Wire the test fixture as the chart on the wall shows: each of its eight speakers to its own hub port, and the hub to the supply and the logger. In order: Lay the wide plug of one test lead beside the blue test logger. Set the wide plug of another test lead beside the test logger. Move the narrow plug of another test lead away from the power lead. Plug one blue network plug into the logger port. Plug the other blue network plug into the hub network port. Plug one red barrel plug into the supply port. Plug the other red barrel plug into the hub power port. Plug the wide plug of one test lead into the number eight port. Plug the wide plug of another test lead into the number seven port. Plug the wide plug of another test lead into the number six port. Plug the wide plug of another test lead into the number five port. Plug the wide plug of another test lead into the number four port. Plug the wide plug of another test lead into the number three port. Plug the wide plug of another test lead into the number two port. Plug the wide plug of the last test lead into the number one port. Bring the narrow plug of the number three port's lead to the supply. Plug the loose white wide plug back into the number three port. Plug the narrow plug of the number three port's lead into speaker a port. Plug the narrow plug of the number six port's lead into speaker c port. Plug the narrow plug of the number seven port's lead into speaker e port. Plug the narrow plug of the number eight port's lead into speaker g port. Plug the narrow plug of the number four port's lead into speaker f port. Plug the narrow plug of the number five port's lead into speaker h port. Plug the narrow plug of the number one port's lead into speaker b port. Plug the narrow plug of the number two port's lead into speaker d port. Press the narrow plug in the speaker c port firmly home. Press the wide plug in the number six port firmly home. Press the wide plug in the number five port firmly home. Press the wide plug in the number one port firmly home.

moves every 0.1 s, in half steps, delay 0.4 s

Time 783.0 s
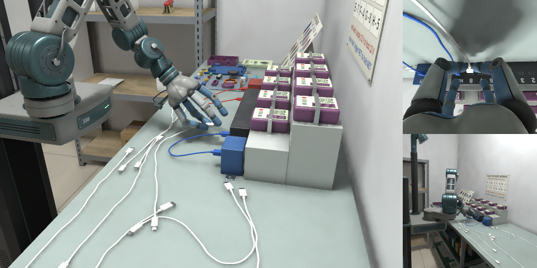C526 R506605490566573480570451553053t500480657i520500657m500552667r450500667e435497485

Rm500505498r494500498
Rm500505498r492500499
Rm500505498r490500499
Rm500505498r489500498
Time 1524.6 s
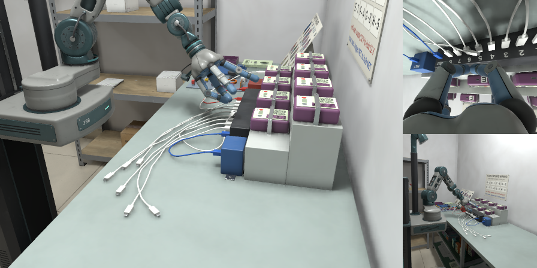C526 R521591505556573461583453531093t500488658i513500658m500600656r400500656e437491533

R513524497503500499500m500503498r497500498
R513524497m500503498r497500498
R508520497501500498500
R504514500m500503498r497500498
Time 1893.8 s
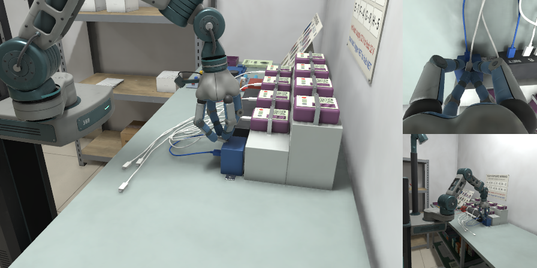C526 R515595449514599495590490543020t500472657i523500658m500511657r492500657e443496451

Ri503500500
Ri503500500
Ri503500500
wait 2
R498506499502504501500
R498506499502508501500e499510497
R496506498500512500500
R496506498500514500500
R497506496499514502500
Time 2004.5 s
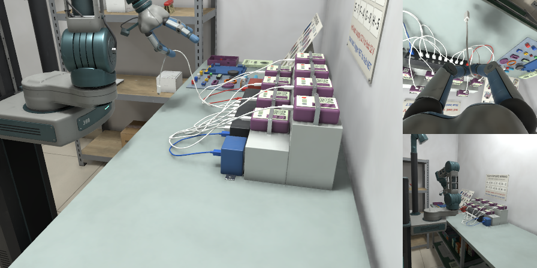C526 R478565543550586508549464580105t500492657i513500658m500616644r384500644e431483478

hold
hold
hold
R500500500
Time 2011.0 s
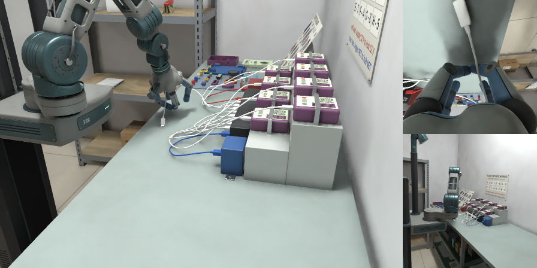C526 R476611539516590540457469585036t500492657i513500658m500547658r453500657e440493481

R495504461499490502500
R495506466499492502500
R494506468497494501500
R494506472498496499500
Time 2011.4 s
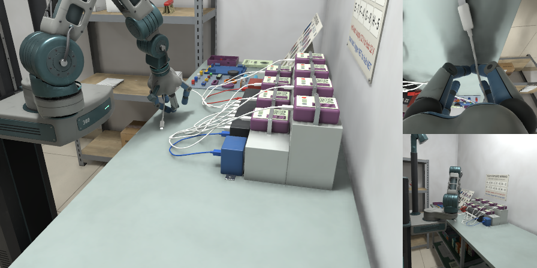C526 R475611531513591540451471582036t500492657i513500658m500547658r453500657e439492476

R495504479500498500500
R498502486499498502500
hold
hold
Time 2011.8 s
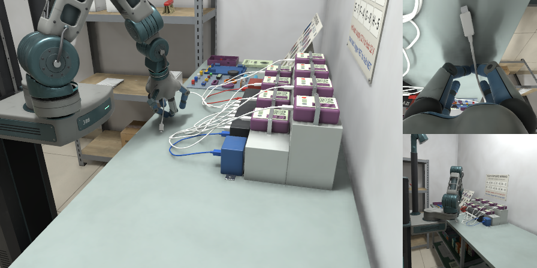C526 R474612524511591539447472580036t500492657i513500658m500547658r453500657e439492472

hold
Rt500493499i505500500
hold
Rt500493499i505500500
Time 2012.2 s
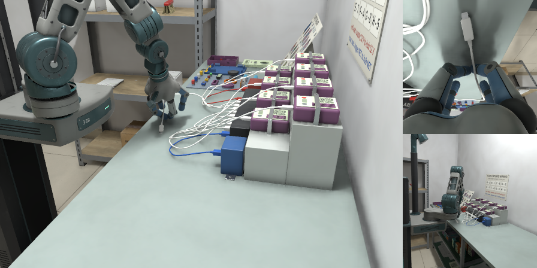C526 R473612523510591539447471580036t500492657i513500658m500547658r453500657e439491472

Rt500493499i505500500
Rt500491500i505500500
Rt500490501i505500500
Rt500488502i505500500
Rt500487502i506500500
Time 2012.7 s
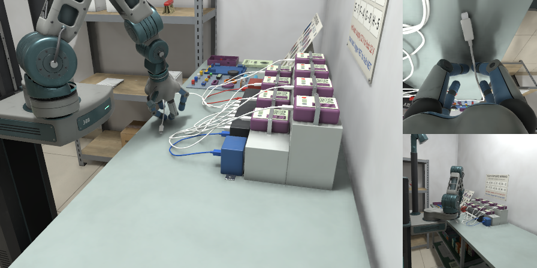C526 R473612523510592539447471580044t500484656i518500658m500547658r453500657e439492472

Rt500490501i507500501
Ri508500501
Ri508500501
Ri508500501
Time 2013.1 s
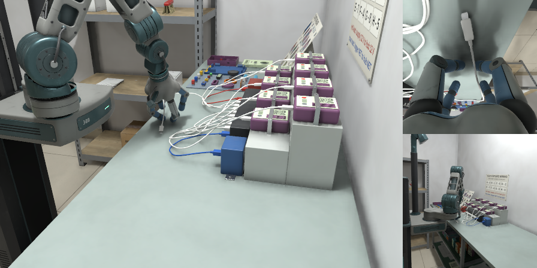C526 R473612523510592539447471580060t500469657i525500658m500547658r453500657e439492472

Ri505500499
Ri509500501
Ri510500501
Ri512500502
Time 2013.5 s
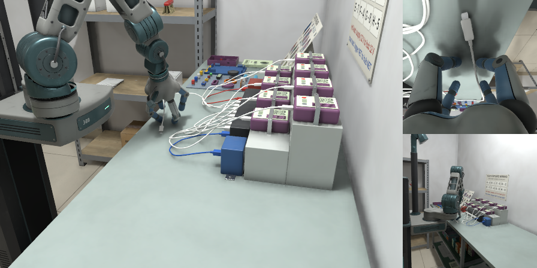C526 R473612523510591539447471580065t500463657i533500659m500547658r453500657e439491472

R498502499i512500502
Ri512500502
Ri512500502
Ri512500502
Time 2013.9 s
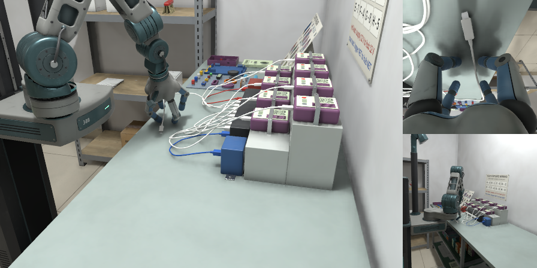C526 R473612523510591539447471580065t500463657i538500659m500547658r453500657e439491472

Ri512500502
hold
Ri512500502
hold
hold
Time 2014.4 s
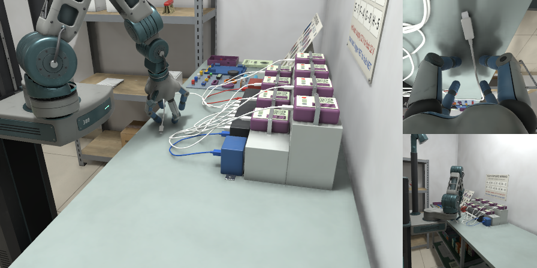C526 R474612523510591539447471580065t500463657i540500659m500547658r453500657e439491471

R498502499t500505500i489500498m500487500r512500500
R496500498
R496492500t500505500m500487500r512500500
R496484500t500501499m500498499r501500499
R496476500t500509497i485500495m500488496r511500496
R495472497498500499500t500503500i499500500m500495500r505500500
R492468494496500500500r502500501
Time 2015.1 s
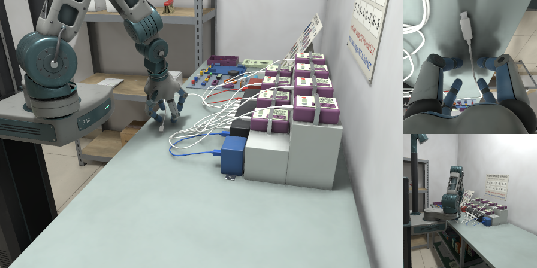C526 R473611523510592539447471580048t500468657i531500658m500535658r464500657e438491471

R490464488495500502500r501500502
R491462482492500503500t500505498i490500496m500491496r508500497
R490462475489502503500t500499500i501500500m500499500r502500500
R492464471489504503500t500498501m500502501
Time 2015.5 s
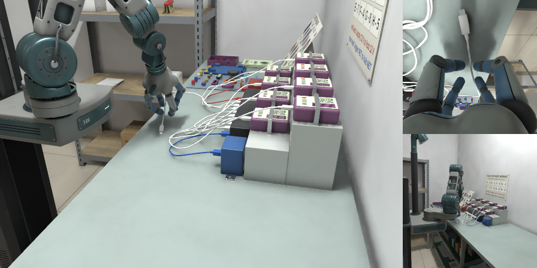C526 R472606522510592538447472580037t500473656i525500656m500528657r470500656e435489469

R494468468489504503500
R496476473489502503500
R497484483492502503500
R499492493
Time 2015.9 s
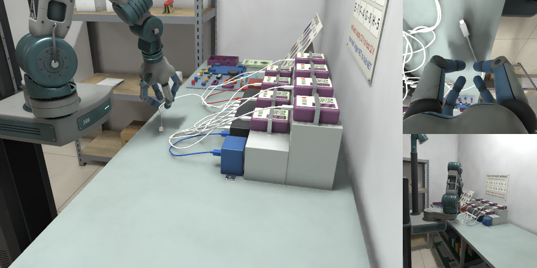C526 R470597517509594532449477583035t500472657i526500656m500526657r473500656e426485463

hold
hold
hold
hold
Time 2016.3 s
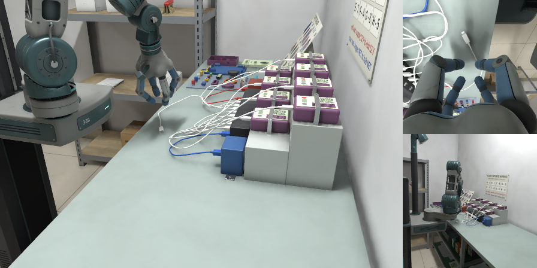C526 R469593513508596526450481585039t500471658i529500657m500529658r472500657e422484460

hold
hold
R500500500500506500500t500505500i496500500m500495500r504500500
R499502497500512500500
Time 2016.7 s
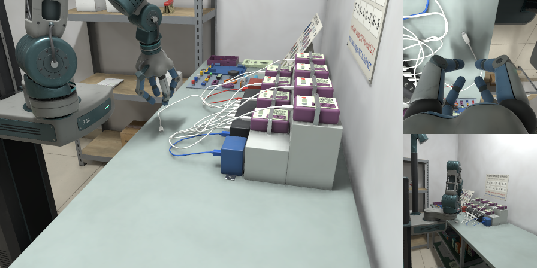C526 R469593513508596526450481585039t500471658i529500657m500529658r472500657e422484460

R499502497501520498500t500505500i496500500m500494500
R499502497503528499500t500501500i499500500m500498499r501500500
R500504496503534499500t500506497i492500497m500491496r508500497
R498504495503536499500t500501500i498500500m500499500r502500500
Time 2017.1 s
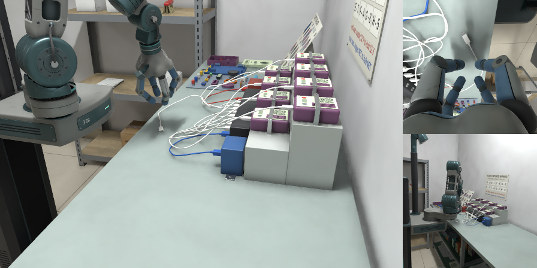C526 R469594512509596526454481587032t500475658i526500657m500526658r474500657e422484460

R498504495501538498500t500504499i494500498m500494498r505500498
R499504497501538498500t500507497i489500495m500489495r510500495
R499504497501538498500t500499501i501500502m500503502r499500502
R500504496503538499500i505500503m500507503
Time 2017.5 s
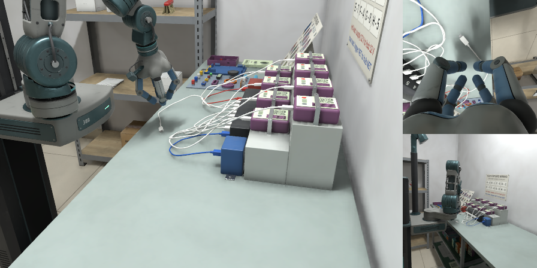C526 R469594512515596525472480594022t500479656i522500656m500520656r479500656e420483459

R500504496503536499500
R500504496501536498500r497500501e492504507
R499504497501538498500t500499500
R497502496501538498500
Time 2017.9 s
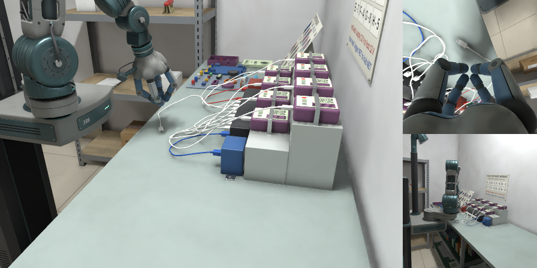C526 R469595511523595520503478598020t500480657i519500656m500519656r481500656e418483459

R499504497501536498500
R499506497499536497500
R499504497499536497500
R501504498501538498500
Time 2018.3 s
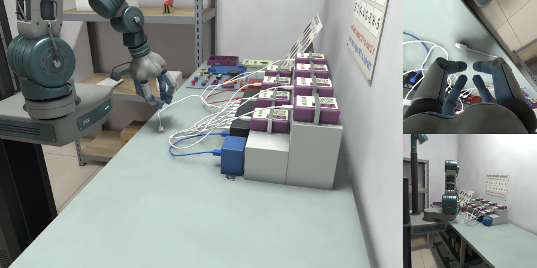C526 R469596510528595515526477594025t500478658i522500657m500522657r478500657e417484460

R501504498501538498500
R500504496501536498500
R500504496499536497500
R499504497499538497500
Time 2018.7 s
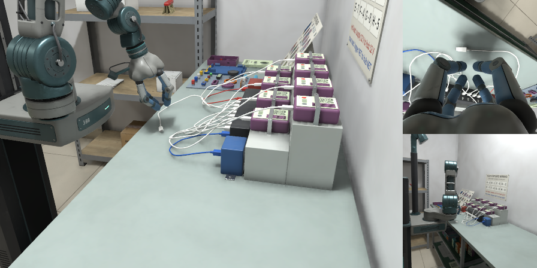C526 R469597509533594506553476581026t500478657i522500657m500522657r478500657e418484464

R499504497499538497500
R501504498499536497500e518502523
R502504496499536497500
R502504496498538499500e521502524
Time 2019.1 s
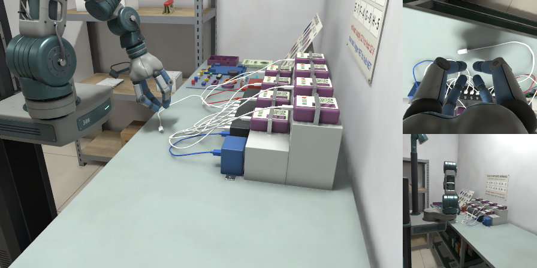C526 R469598508535594496573475563026t500478657i522500657m500522657r478500657e419486469

R499504497498538499500
R501504498499536497500e523502525
R502504496499536497500
R502504496499538497500
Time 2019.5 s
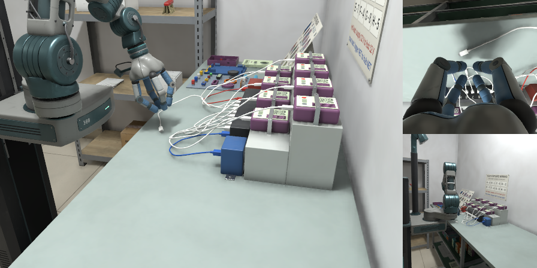C526 R469599507534593486588474541026t500478657i522500657m500522657r478500657e422486474

R500504496498538499500e520504526
R500504496498536499500
R503504499498536499500
R502504496498538499500
